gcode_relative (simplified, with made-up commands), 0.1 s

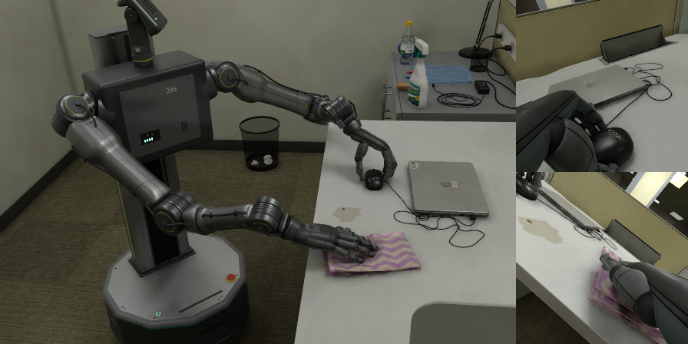R 774 161 714, 16 22 -96, 56 79 27, 33, tips 66 123 89, 31 167 119, 6 181 123, -19 168 120, -43 138 111. L 593 506 777, 30 -24 -92, -73 -68 -6, 54, tips 18 -19 148, 25 -89 149, 5 -91 149, -14 -89 145, -33 -88 130. Camera 1621 -595 1639, -74 47 -49, 57 82 -6

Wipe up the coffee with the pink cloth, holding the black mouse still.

T1 G91 G1 X0.0 Y0.0 Z0.0 A0.0 B0.0 C0.0 S31.4
T2 G91 G1 X0.0 Y0.0 Z0.0 A0.0 B0.0 C0.0 S39.0
